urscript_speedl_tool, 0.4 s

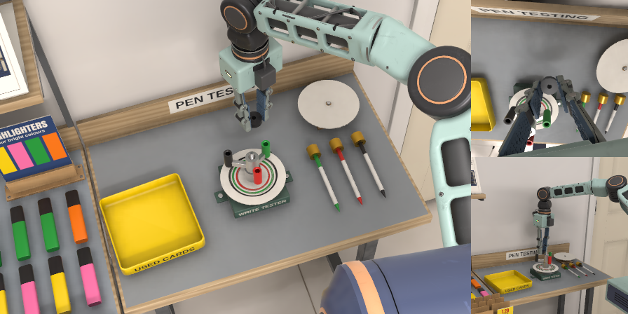R -24 1056 802, 0 100 -1, 81 1 59, 29. Base. Camera 1159, -5 83 56, 100 6 0

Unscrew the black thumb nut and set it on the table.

speedl(in_tool([0.038, 0.030, 0.153, 0.00, 0.00, 0.31]), a=5)
rq_move(222)
set_base([0.000, 0.000, 0.000])
